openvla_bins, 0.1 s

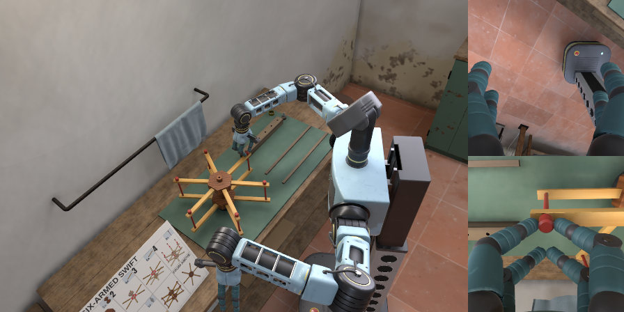R 44 -27 1681, 7 65 76, -64 62 -47, 14, tips 19 -15 131, 19 16 131, -19 7 129, -19 -8 129. L 0 361 1047, 11 68 73, 17 -74 66, 112, tips 19 66 131, 19 -66 131, -19 -66 131, -19 66 131. Base. Camera 1404, -11 -68 -73

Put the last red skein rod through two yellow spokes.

127 123 124 128 128 128 44 128 130 128 128 126 128 128 128 128 128 128 128 128 128 128 128 128 128 255 128 128 128 128 128 128 128 128 128 128 128 128 128 128 128
